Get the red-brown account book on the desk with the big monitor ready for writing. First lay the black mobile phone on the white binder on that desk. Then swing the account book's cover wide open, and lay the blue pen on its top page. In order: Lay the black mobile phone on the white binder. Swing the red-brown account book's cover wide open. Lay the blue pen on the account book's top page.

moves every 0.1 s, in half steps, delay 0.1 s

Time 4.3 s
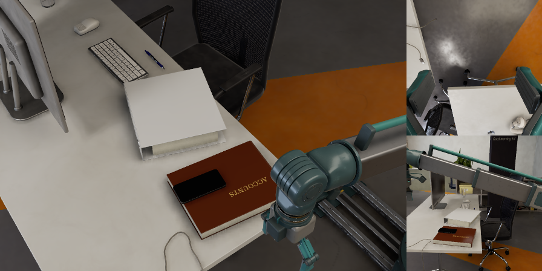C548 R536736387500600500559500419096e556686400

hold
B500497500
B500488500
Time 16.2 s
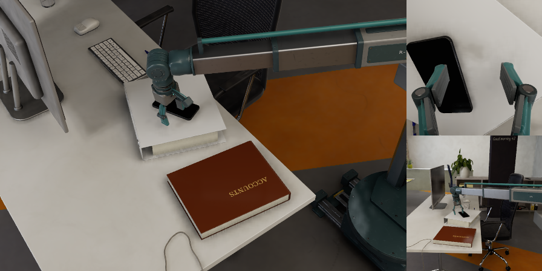C548 R467816556513599510437516424058e486757554

R491498376515526484500
R489498374515526484500
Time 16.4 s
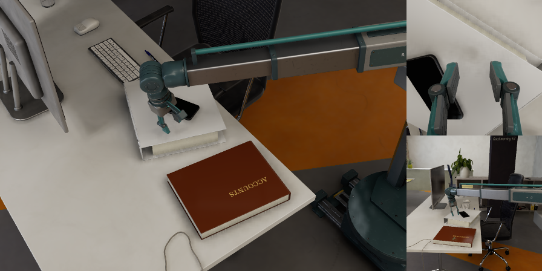C548 R466815545519597514432523431039e481757542

R491500376515526484500
R490502383516528482500
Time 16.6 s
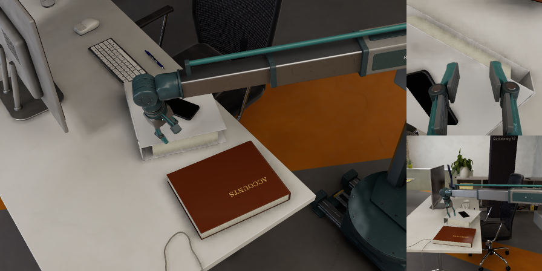C548 R466815534524596516428529437039e477758531

R490508390516528482500
R491518396515526484500
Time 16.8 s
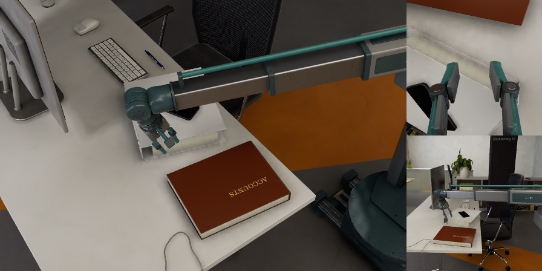C548 R465815524531593519425536445039e473759520

R492526401512520487500
R493528420508516489500
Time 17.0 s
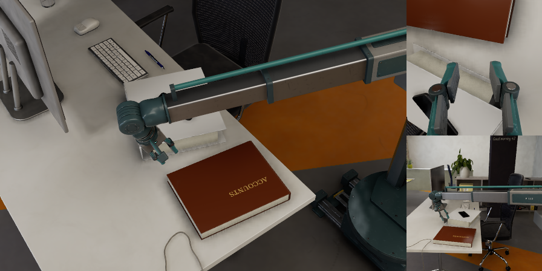C548 R464817515537591521422542453039e468762510

R496524442505512494500
R497516470
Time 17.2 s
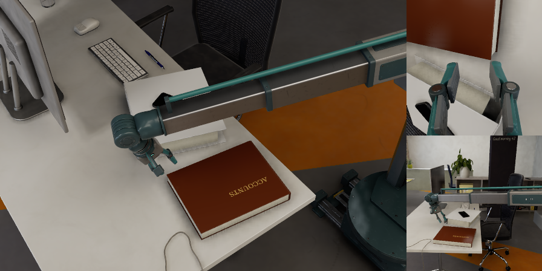C548 R464820507540589521422546458039e465765502

R500508487501502498500
hold
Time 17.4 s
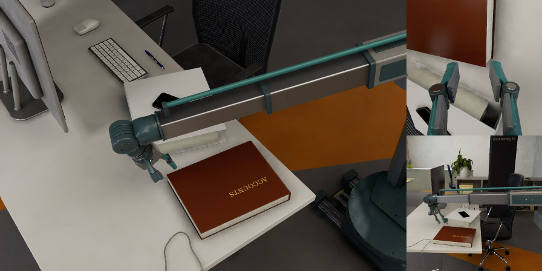C548 R464821505542588521421547460039e464767499

hold
hold
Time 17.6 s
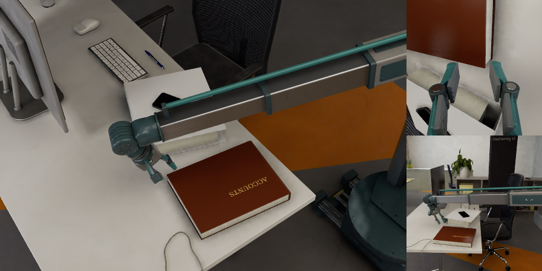C548 R464821505542588522422547460039e464768499

R508518503
R514534508
R520546510
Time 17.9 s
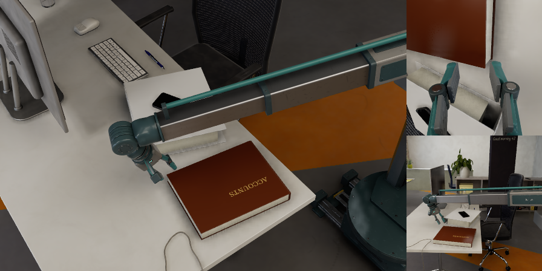C548 R464822505542588522422547460039e464768499

R519544512
R518536509
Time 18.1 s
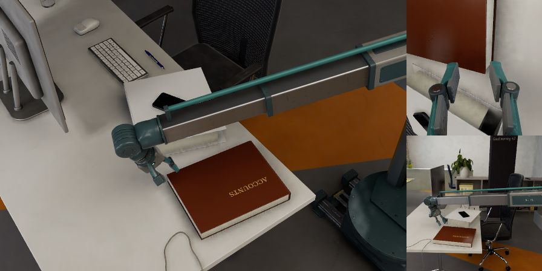C548 R465826506542588522422547460039e465772500

R514530508
R509514504
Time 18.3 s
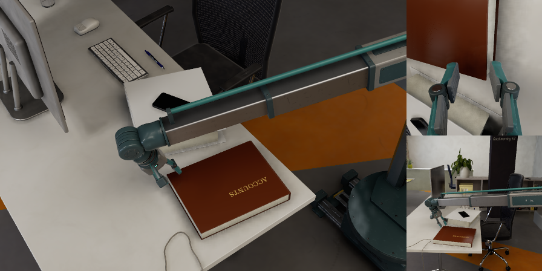C548 R467829507542588522422547460039e467775501

R506500502
R504482501499500502500
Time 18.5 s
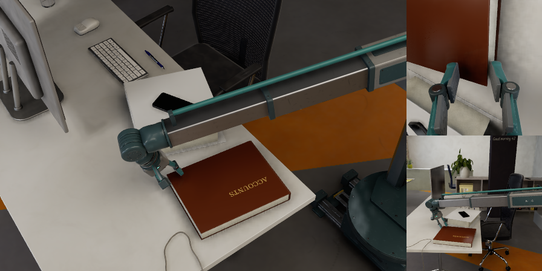C548 R468831507542588522422547460039e468777501

R503468502498500503500
R503454502498500506500
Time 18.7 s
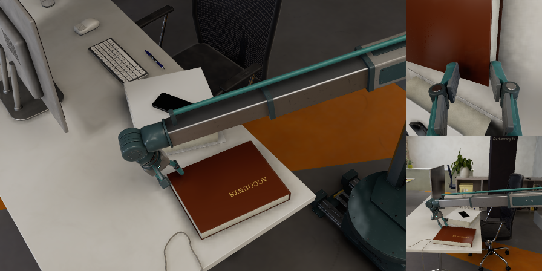C548 R468830507542588521421547460039e469776501

R506444502497500508500
R508440503497500508500
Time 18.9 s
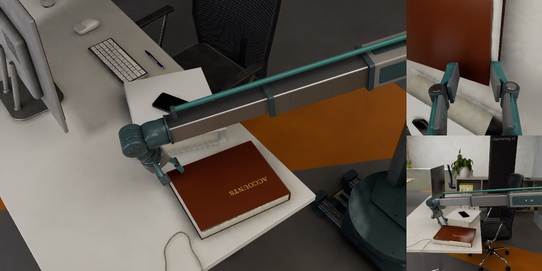C548 R469827507540589521421545459039e470772502

R509444504496500505500
R508464503498500503500
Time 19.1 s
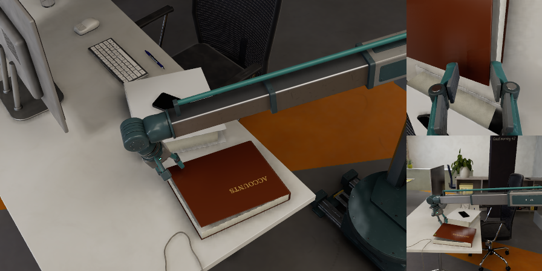C548 R469822508538590520420543459039e472767503

R503484502
hold
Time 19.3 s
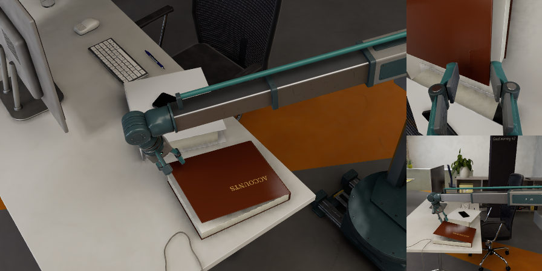C548 R470817508537591519419541458040e473763503

hold
R506480502499500502500
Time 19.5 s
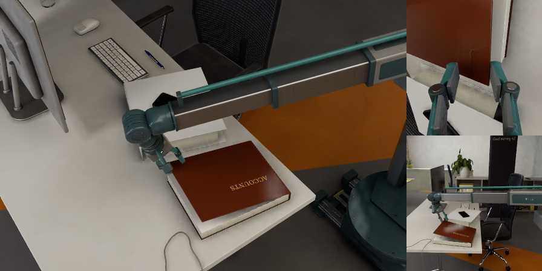C548 R470817508536591519419541458039e473762504

R511458506498500506500
R522426511496500509500
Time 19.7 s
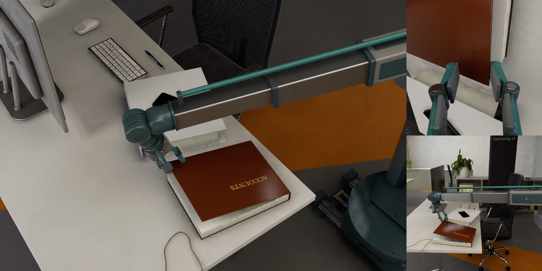C548 R470815508536591518419540458039e473762504

R532404517494500511500
R546390522493500512500
